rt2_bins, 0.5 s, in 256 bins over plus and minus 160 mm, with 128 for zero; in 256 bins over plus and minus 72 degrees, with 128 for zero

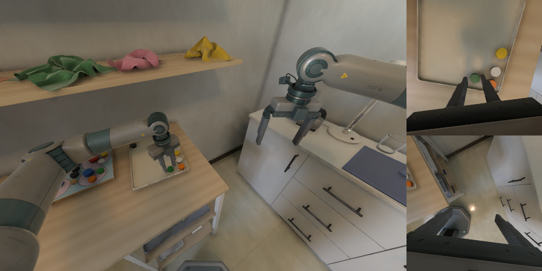R 515 -272 240, 0 0 -100, 0 -100 0, 128. L 547 173 33, -1 1 -100, 70 -71 -1, 40. Base. Camera 140 0 585, 76 1 -65, 1 -100 0

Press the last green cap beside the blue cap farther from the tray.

0 128 128 128 128 128 128 0 128 128 122 128 128 128 176 128 128 128
